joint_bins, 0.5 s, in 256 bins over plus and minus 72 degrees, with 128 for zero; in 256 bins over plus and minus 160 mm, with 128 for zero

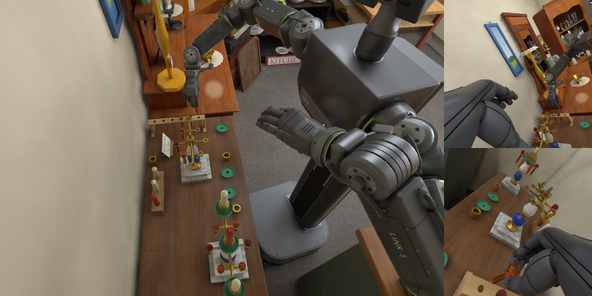R joints 63 83 -93 91 129 -49 -84, 407 -408 179, -1 0 -100, 38 92 -1, 15, tips 12 23 105, 20 50 105, 5 52 106, -8 35 48, -18 35 44. L joints 56 69 -16 138 119 -63 12, 316 122 562, -2 -48 -88, -45 79 -42, 81, tips 13 10 103, 18 -89 104, 3 -90 105, -11 -90 102, -24 -88 86. Torso joints 834. Base. Camera 534 386 951, -17 -55 -81, -95 30 0

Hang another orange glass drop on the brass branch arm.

145 125 138 153 107 113 166 2 127 128 128 128 128 128 128 128 128 128 129 127 128 128 128 128 128 128 128 128 128 128 255 128 128 128 128 128 128 128 128 128 128 128 128 128 128 128 128 128 128 128
